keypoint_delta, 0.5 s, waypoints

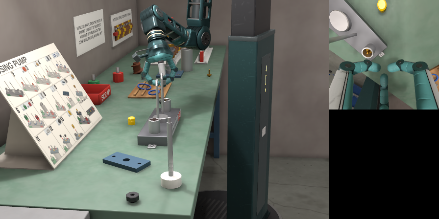R -19 373 1495, 8 100 2, -14 -1 99, 19, tips 0 -18 137, 15 9 136, -15 9 136. Base. Camera 477, -1 29 96, 100 3 0

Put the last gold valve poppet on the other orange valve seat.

R467492663501500497547493499t500500500i500500500m500500500 B500500500
